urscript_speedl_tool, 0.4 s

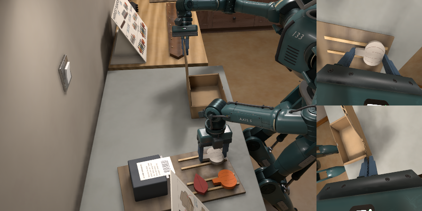R 86 757 1331, -1 87 -49, -99 8 15, 2. L 151 896 828, -1 100 -1, 98 2 18, 77. Base. Camera 927, -3 62 78, 100 5 0

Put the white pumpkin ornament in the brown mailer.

speedl(in_tool([0.000, 0.000, 0.000, 0.00, 0.00, 0.00]), a=5) # right
rq_move(255) # right
speedl(in_tool([0.053, 0.014, -0.164, 0.00, 0.00, 0.00]), a=5) # left
rq_move(100) # left
set_base([0.000, 0.000, 0.000])
